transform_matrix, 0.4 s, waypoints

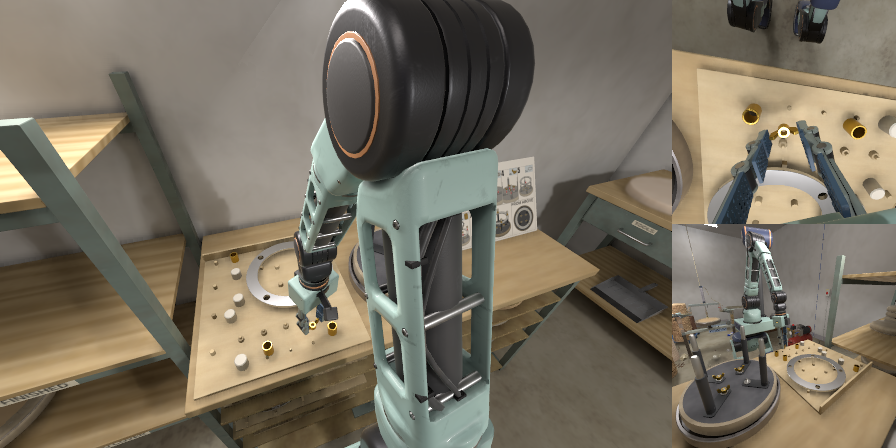R 377 47 80, 10 5 -99, -42 91 0, 40. Base. Camera 2 108 681, 75 -25 -61, -31 -95 0
matrix: -0.903 -0.418 0.100 0.377 -0.416 0.908 0.047 0.047 -0.111 0.001 -0.994 0.080; gripper: 0.040
base: 0.000 0.000 0.000

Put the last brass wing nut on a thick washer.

matrix: -0.910 -0.402 0.101 0.462 -0.400 0.916 0.038 -0.081 -0.108 -0.005 -0.994 0.134; gripper: 0.031
